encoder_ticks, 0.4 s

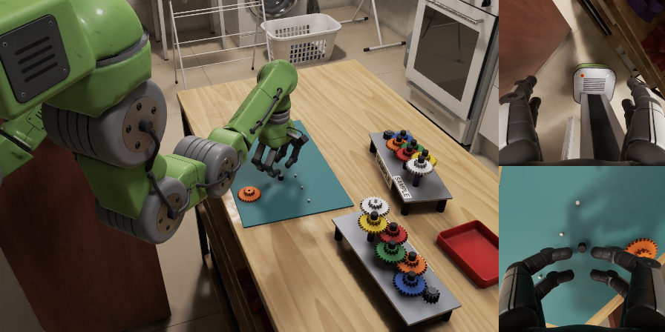R joints 2 8 54 40 134 128 -30, 580 -211 32, 1 0 -100, -95 30 -1, 23, tips 18 -19 131, 18 20 131, -18 19 131, -18 -19 131. L joints -12 -50 87 81 105 165 -153, 363 139 105, 0 0 -100, 0 -100 0, 126, tips 18 74 147, 18 -74 147, -18 -74 147, -18 74 147. Torso joints 739. Base. Camera -285 -589 762, 70 37 -61, 44 -90 -4
2066,2144,2665,2502,3578,3501,1711,23,18,-19,131,18,20,131,-18,19,131,-18,-19,131,1914,1481,3037,2973,3240,3926,302,126,18,74,147,18,-74,147,-18,-74,147,-18,74,147,739,0,0,2048

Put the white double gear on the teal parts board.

2160,2070,2798,2514,3488,3634,1668,29,18,-23,131,18,23,131,-18,22,131,-18,-22,131,1914,1481,3037,2973,3240,3926,302,126,18,74,147,18,-74,147,-18,-74,147,-18,74,147,739,0,0,2048
